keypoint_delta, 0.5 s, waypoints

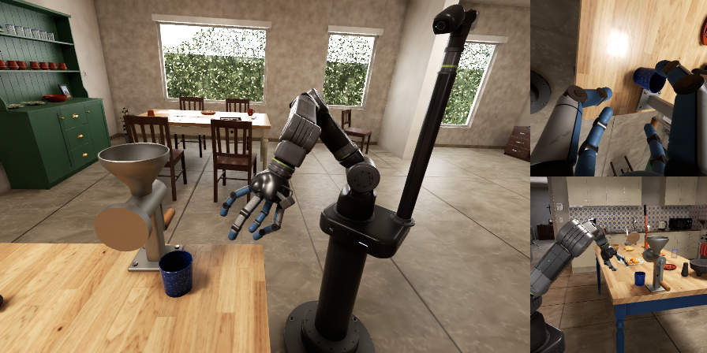R -22 346 501, -42 88 -21, -82 -28 50, 84, tips 0 -24 146, 76 0 146, 0 76 146, -24 0 147. Camera 498, 2 39 92, 100 -5 0

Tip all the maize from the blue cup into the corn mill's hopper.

R425562545480491483468447435t500500500i500500500m500500500r500500500
